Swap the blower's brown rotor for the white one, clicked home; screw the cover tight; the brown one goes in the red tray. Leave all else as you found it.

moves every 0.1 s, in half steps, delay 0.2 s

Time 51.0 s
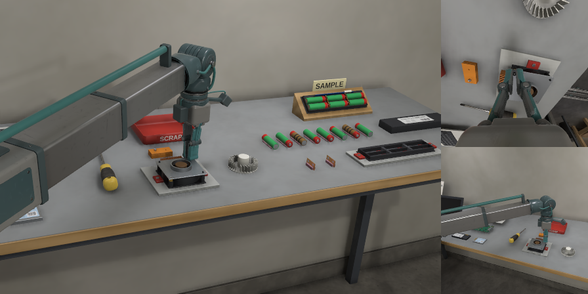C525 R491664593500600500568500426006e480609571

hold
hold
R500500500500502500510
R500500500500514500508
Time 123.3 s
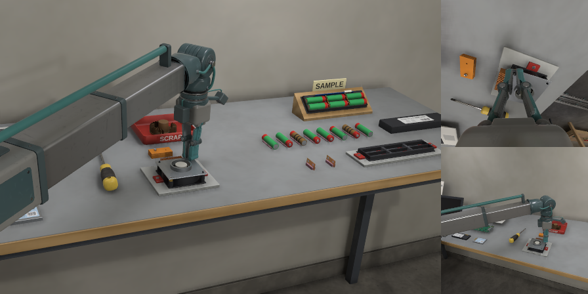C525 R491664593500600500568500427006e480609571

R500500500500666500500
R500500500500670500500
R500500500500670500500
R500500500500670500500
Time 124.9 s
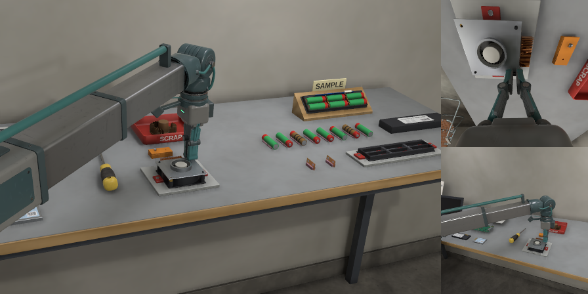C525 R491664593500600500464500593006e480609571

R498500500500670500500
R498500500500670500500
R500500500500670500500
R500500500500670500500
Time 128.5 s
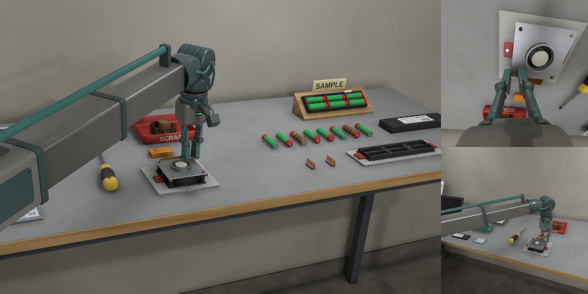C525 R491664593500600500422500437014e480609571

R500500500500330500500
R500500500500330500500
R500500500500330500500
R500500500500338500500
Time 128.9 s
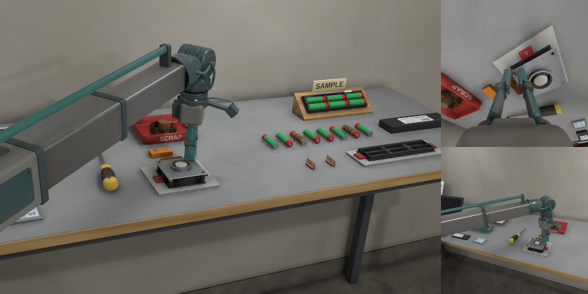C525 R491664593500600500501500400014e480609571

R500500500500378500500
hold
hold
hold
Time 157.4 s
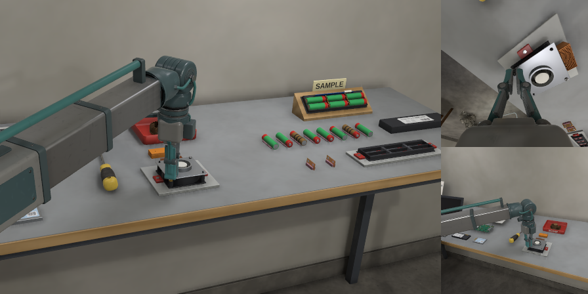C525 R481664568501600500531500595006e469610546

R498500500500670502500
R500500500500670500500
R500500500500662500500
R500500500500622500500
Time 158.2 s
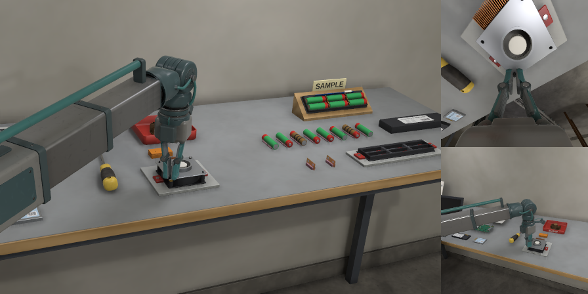C525 R481664568500600500596500473006e469610546

hold
R500500500500498500510
R500500500500488500508
R500500500500446500500
R500500500500398500500
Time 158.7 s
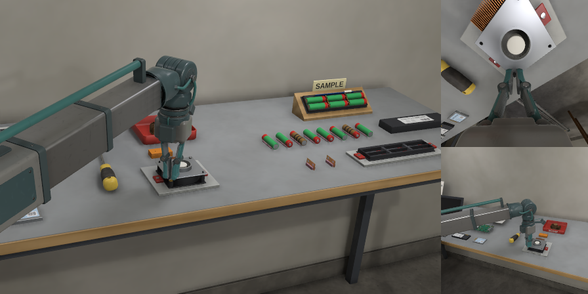C525 R481664568500600500596500471006e469610546

R500500500500358500500
R500500500500340500500
R500500500500334500500
R500500500500332500500
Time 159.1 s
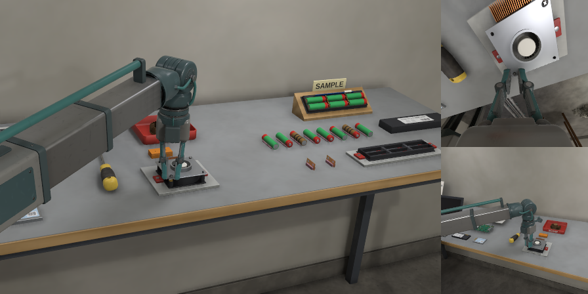C525 R481664568500600500599500511014e469610546

R500500500500330500500
R500500500500330500500
R500500500500330500500
R500500500500330500500
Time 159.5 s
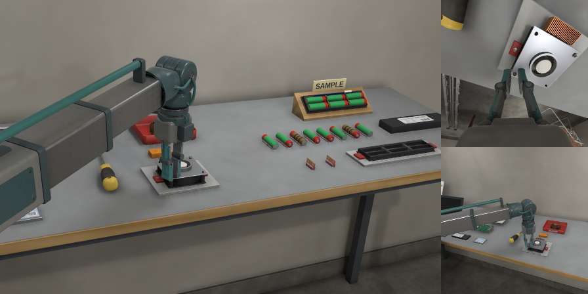C525 R481664568500600500564500577014e469610546

R500500500500330500500
R500500500500330500500
R500500500500330500500
R500500500500330500500
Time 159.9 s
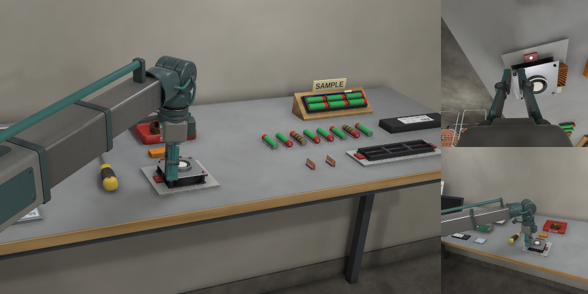C525 R481664568500600500468500595014e469610546

R500500500500330500500
R500500500500330500500
R500500500500330500500
R500500500500330500500
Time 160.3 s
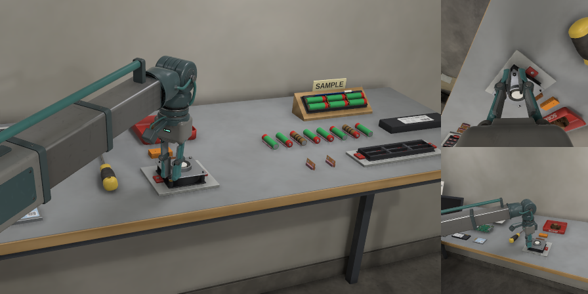C525 R481664568500600500406500534014e469610546

R500500500500330500500
R500500500500330500500
R500500500500330498500
R500500500500328498500
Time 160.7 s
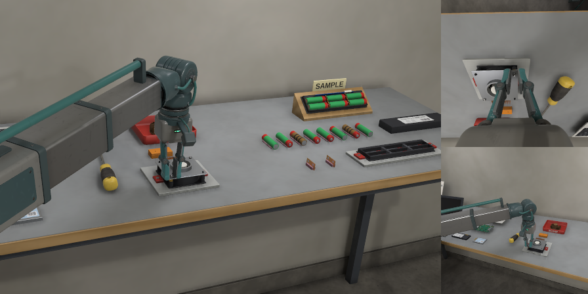C525 R481664568500600500415500448014e469610546

R500500500500328500500
R500500500500330500500
R500500500500330500500
R500500500500338500500
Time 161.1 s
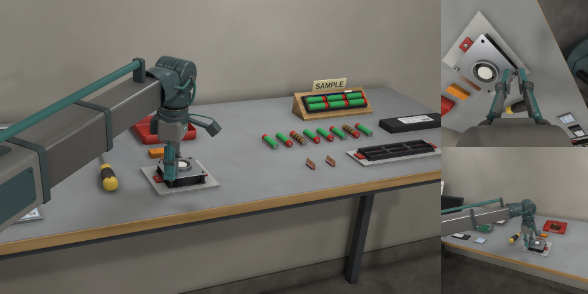C525 R481664568500600500488500401014e469610546

R500500500500380500500
R500500500500428500500
hold
hold
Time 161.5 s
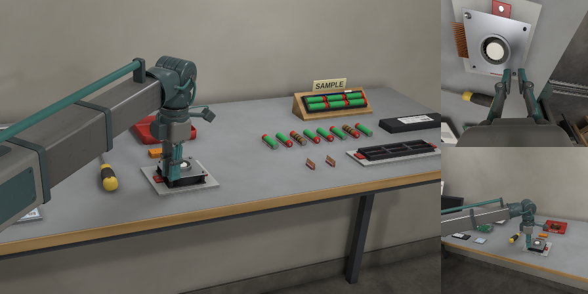C525 R481664568500600500567500425014e469610546

hold
hold
R500500500500504500486
R500500500500514500500
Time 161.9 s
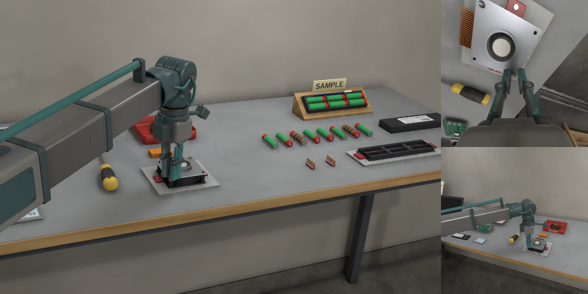C525 R481664568500600500576500435014e469610546

R500500500500556500500
R500500500500602500500
R500500500500640500500
R500500500500660500500
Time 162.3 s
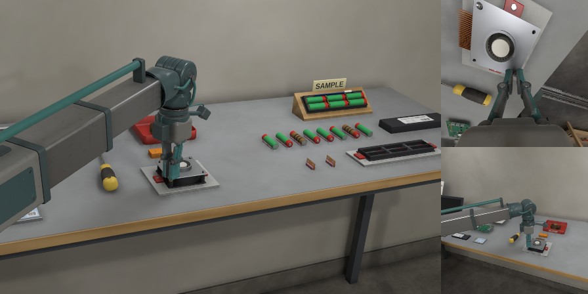C525 R481664568500600500571500430006e469610546

R500500500500666500500
R500500500500670500500
R500500500500670500500
R500500500500670500500
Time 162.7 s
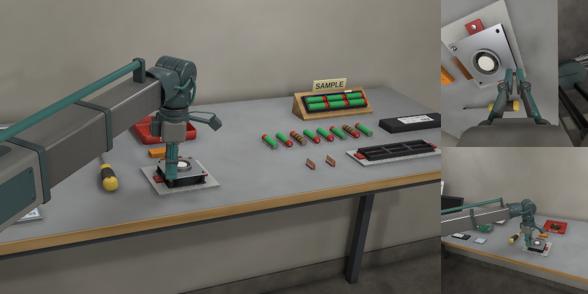C525 R481664568500600500502500400006e469610546

R500500500500670500500
R500500498500670500500
R500500498500670500500
R500500498500670500500
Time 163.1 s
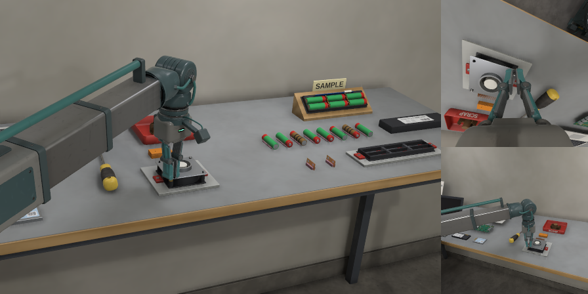C525 R481664568500600500423500436006e469610546

R500500498500670500500
R500500498500670500500
R500500498500670500500
R500500498500670500500
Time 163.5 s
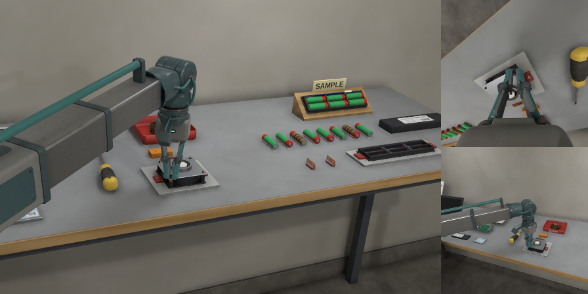C525 R481665568500600500402500521006e469610546

R500500498500670502500
R500500498500670502500
R498500499500670502500
R498498499500670500500
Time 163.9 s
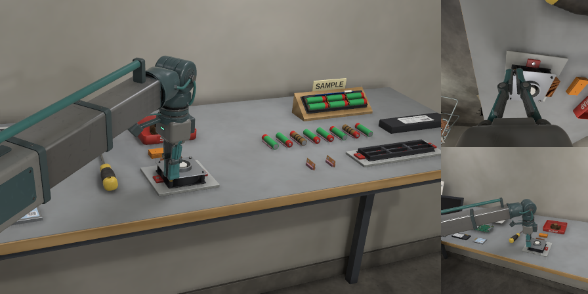C525 R481665568501600500455500589006e469610546

R498498499500670500500
R498498500500670500500
R498498500500670500500
R498498500500670500500
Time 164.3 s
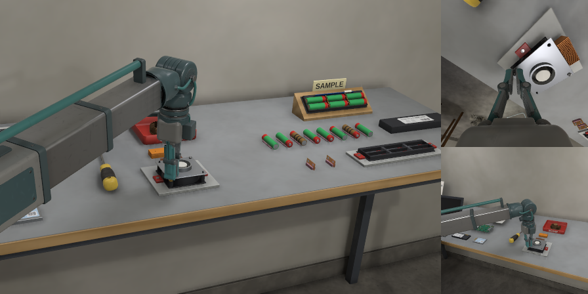C525 R481665568500600500542500591006e469610546

R498498500500670500500
R500498500500662500500
R500498500500620500500
R500498500500572500500
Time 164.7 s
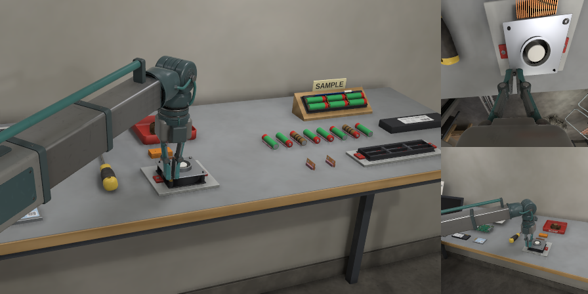C525 R481665568500600500597500524006e469610546

hold
hold
hold
hold
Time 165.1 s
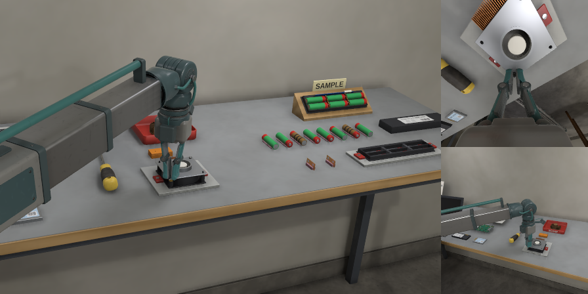C525 R481665568500600500596500474006e469610546

R500498500500498500510
R500498500500486500508
R500498500500446500500
R500500500500398500500
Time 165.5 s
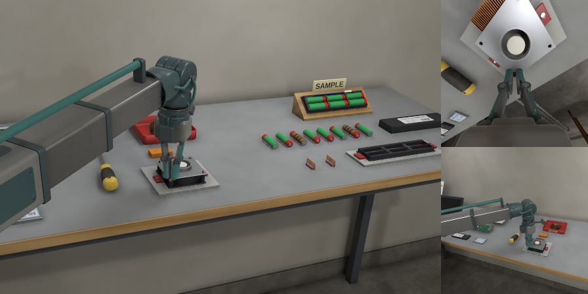C525 R481665568500600500596500471006e469610546

R500502500500360500500
R500502500500342500500
R500502500500334500500
R500500500500332500500
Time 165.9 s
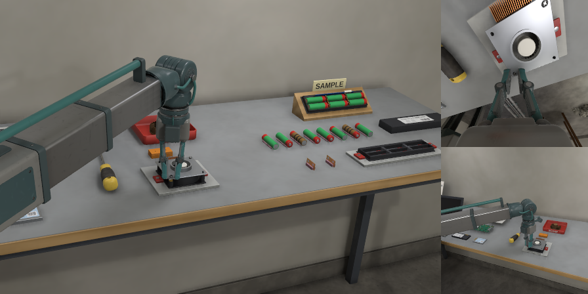C525 R481664568500600500599500511014e469609546

R500500500500330500500
R500500500500330500500
R500500500500330500500
R500500500500332500500
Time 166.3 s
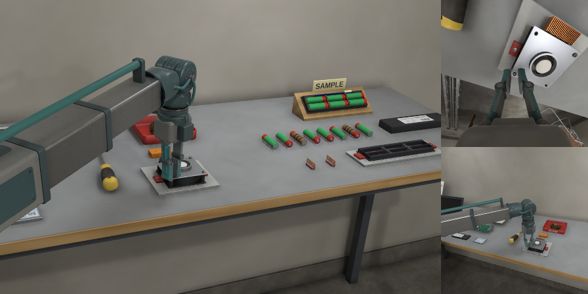C525 R481664568500600500555500584014e469610546

R500500500498332500500
R500500500498332500500
R500500500498330500500
R500500500500330500500
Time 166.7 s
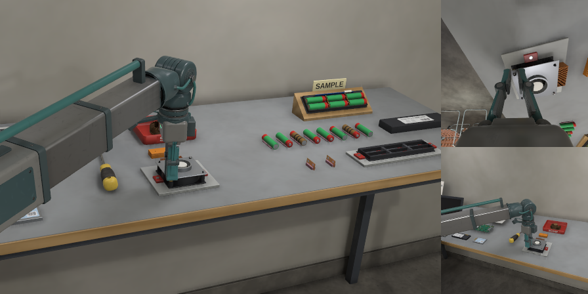C525 R481664568500600500480500598014e469610546

R500500500500330500500
R500500500500330500500
R500500500500330500500
R500500500500330500500
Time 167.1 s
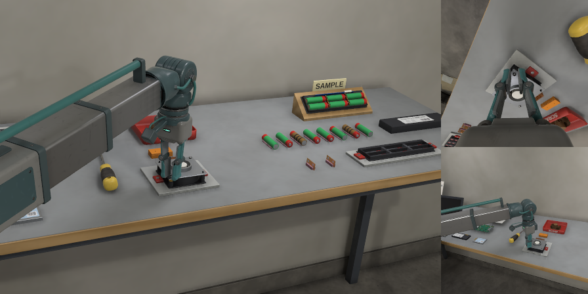C525 R481664568500600500406500535014e469610546

R500500500500332500500
R500500500500332500500
R500500500500332500500
R500500500500330500500
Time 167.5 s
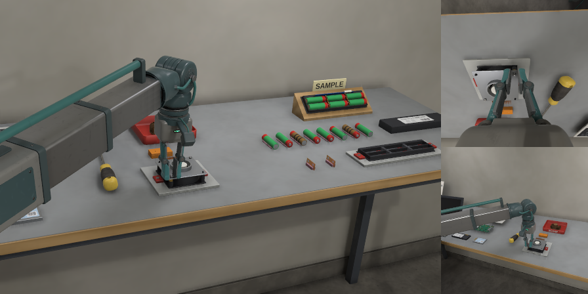C525 R481664568500600500414500449014e469610546

R500500500500330500500
R500500500500330500500
R500500500500330500500
R500500500500338500500
